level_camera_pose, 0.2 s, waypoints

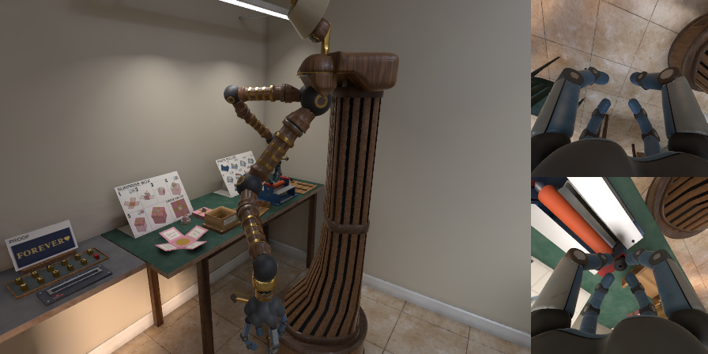R 44 654 2033, 0 100 0, -53 0 -85, 38, tips 0 -29 178, 29 0 179, 0 29 179, -29 1 178. L -1 830 813, 0 100 0, -45 0 90, 59, tips 0 40 179, 39 0 179, 0 -39 179, -39 0 179. Base. Camera 826, 0 30 95, 100 0 0
R511664758500600500447500415038t500500500i500500500m500500500r500500500 L500707453500600500455500590059t500500500i500500500m500500500r500500500 B500500500

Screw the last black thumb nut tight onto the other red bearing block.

R514662766500600500457500410039t500500501i500500499m501500500r500500499 Li501500500
